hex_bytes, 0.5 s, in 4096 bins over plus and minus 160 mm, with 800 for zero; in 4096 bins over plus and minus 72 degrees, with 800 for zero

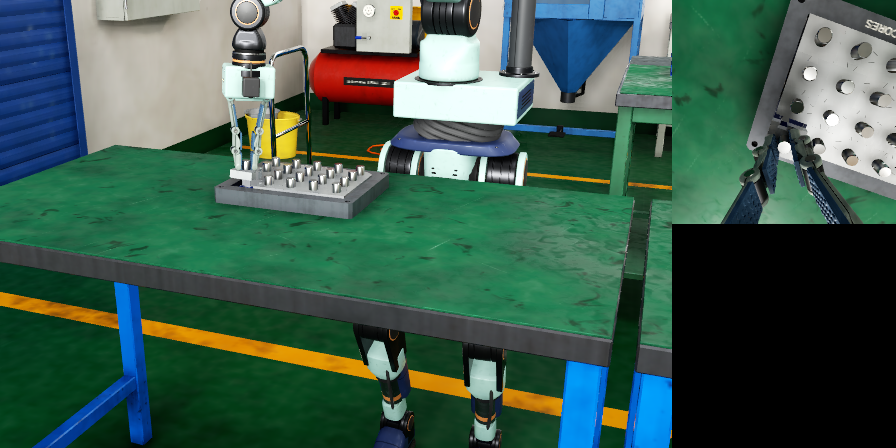R -179 398 1527, -6 100 -4, 97 7 22, 17. Base. Camera 480, 0 33 94, 100 0 0

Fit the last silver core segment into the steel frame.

7F97FB83A800800800FFF800800800
